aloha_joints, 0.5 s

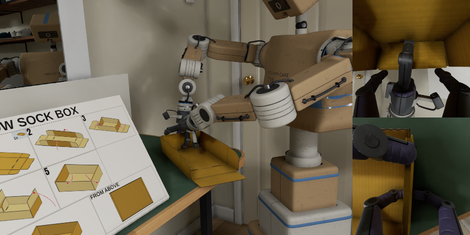R joints 105 12 -118 92 -56 4 -107, 445 -113 1, 16 11 -98, 15 -98 -9, 4, tips 0 -12 130, 0 8 129. L joints 73 18 -90 86 -20 6 -22, 441 -106 75, 13 -91 -40, 99 14 0, 104, tips 0 60 146, 0 -60 147. Torso joints 473. Base. Camera 660 1043 379, -17 -96 -21, -98 18 -6
[1.271, 0.310, -1.568, 1.500, -0.351, 0.101, -0.387, 0.82, 0.000, 0.060, 0.146, 0.000, -0.060, 0.147, 1.830, 0.205, -2.055, 1.613, -0.985, 0.063, -1.870, 0.03, 0.000, -0.012, 0.130, 0.000, 0.008, 0.129, 0.473, 0.000, 0.000, 0.000]

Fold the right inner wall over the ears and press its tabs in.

[1.266, 0.318, -1.569, 1.506, -0.350, 0.102, -0.392, 0.84, 0.000, 0.062, 0.146, 0.000, -0.060, 0.146, 1.839, 0.204, -2.049, 1.619, -0.992, 0.068, -1.862, 0.01, 0.000, -0.012, 0.130, 0.000, 0.006, 0.128, 0.473, 0.000, 0.000, 0.000]
